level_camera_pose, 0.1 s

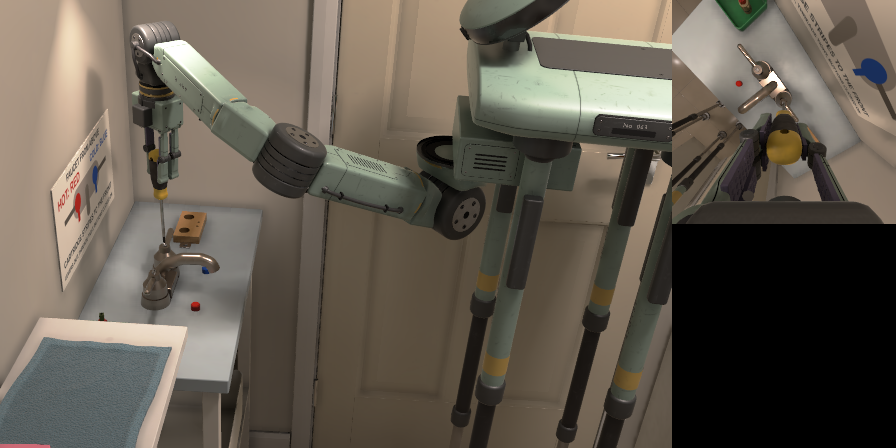R -290 714 1448, 0 100 0, -78 0 62, 31. Camera 954, 3 49 87, 100 -6 0
R427678612500600500422500562031

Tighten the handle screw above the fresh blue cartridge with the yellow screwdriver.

R428678612500600500402500518021
